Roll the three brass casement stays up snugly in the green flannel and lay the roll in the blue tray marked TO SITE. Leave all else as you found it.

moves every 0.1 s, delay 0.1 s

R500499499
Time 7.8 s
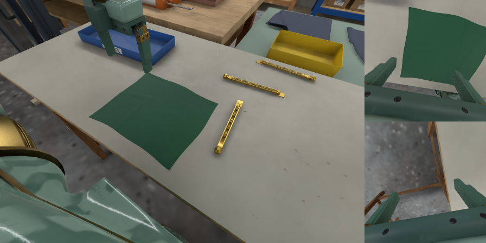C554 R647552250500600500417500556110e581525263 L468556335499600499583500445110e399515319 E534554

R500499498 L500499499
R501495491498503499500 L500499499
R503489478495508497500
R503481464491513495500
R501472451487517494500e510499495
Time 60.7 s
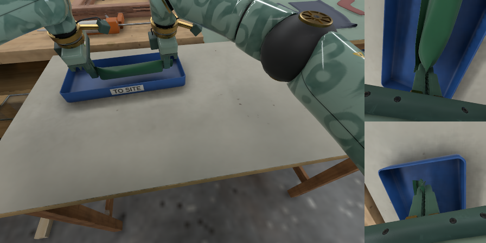C552 R487579371494596526524526407004e542530306 L429580358493597525524526407004e394533283 E495552

R501511503 L500511503
R500503500501500500500
hold
hold
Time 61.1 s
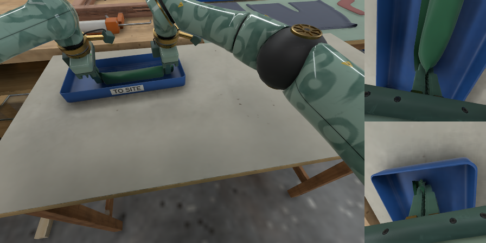C552 R487585373494596527524528407004e542533307 L429585360493596528524528407004e394537283 E495552

hold
hold
R500499499500500500518 L501500499500500500518
hold
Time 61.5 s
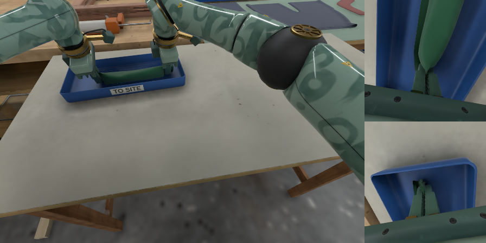C552 R487585373494596528524528407004e542533307 L429585360493596528524528407004e394537283 E495552

L500499499
hold
R501496499 L500496499
R503487498 L498487497
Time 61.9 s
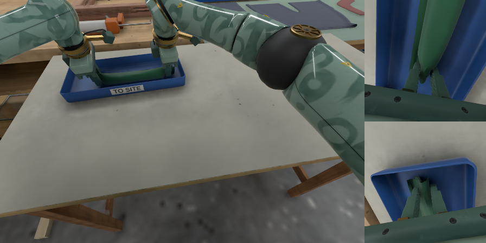C552 R487585373494596527524528407022e542533307 L429585359493596527524528407022e394537283 E495552

R505477497 L497478495
R507473496 L496473493
R508473495500500500505 L496473492500500500505
R510473492 L495473488
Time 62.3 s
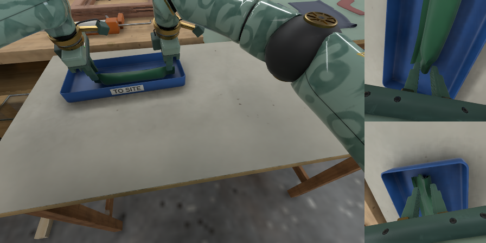C552 R489577372494596528524528407022e545529307 L428578358493596528524528407022e393533282 E495552

R513472487500500500508 L493472482500500500511
R518470480 L492470474
R521470477500500500506 L492471471500500500505
R519474479 L492475473
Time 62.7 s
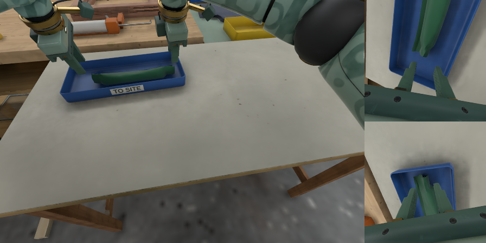C552 R494565367494596528524529407035e555522308 L425566351494596528525529407035e388527277 E495552

R514481484499500500500 L494481480
R507491492 L497490490
L499497497
R500500500 L500500499
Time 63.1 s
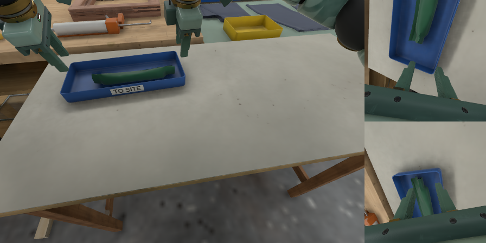C552 R500557361493596528524529407041e564517307 L423558343494596529525529408040e383523272 E495552

hold
hold
hold
hold
